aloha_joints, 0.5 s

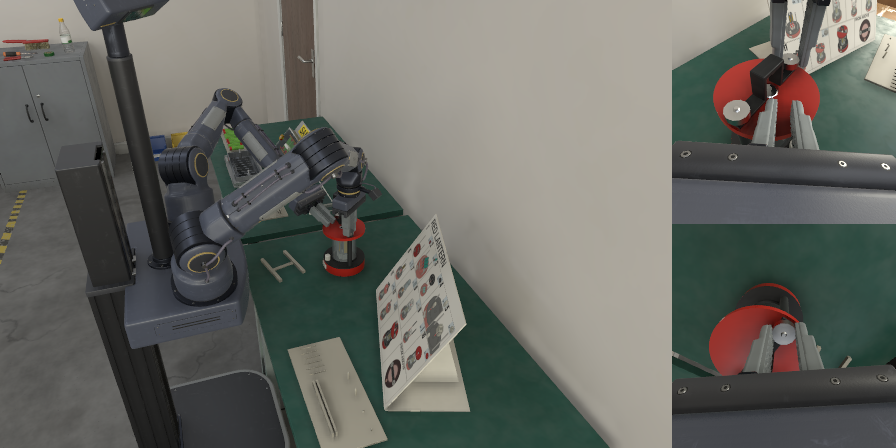R joints -4 55 32 88 -51 63 -72, 487 -10 163, 1 0 -100, -76 -65 -1, 23. L joints 56 62 51 125 -61 -6 145, 448 67 154, 45 -79 -41, -87 -50 0, 14. Torso joints 584. Base. Camera 59 -1211 983, 26 81 -53, 95 -31 -1
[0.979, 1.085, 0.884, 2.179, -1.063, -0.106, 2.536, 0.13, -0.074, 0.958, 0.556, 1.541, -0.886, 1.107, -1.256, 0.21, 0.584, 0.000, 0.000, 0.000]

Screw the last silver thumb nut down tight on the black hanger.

[0.968, 1.081, 0.869, 2.174, -1.059, -0.104, 2.535, 0.13, -0.195, 0.920, 0.364, 1.525, -0.722, 1.039, -0.316, 0.14, 0.584, 0.000, 0.000, 0.000]
